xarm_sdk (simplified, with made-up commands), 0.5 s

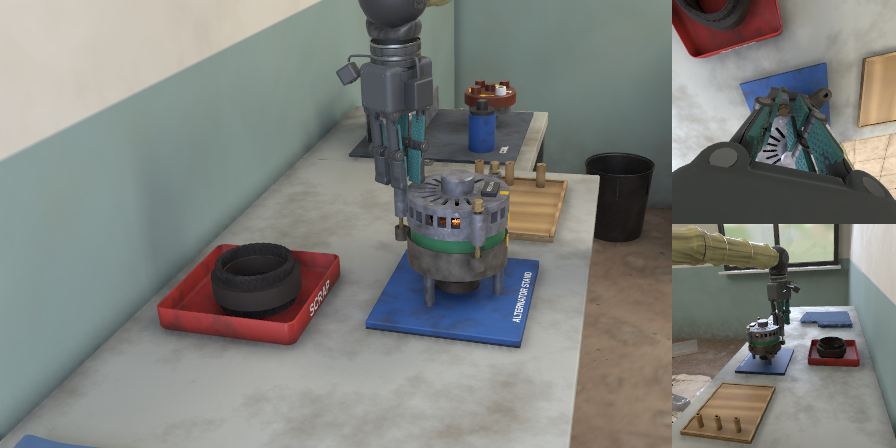R 816 -150 943, 0 -1 -100, -77 -64 1, 20. Camera 893 836 1318, 1 -91 -41, -100 2 -6
arm.set_servo_cartesian([815.8, -149.8, 943.0, 179.7, -0.1, -50.1])
arm.set_gripper_position(152)

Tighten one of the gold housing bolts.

arm.set_servo_cartesian([815.9, -149.9, 943.5, 180.1, 0.1, 10.4])
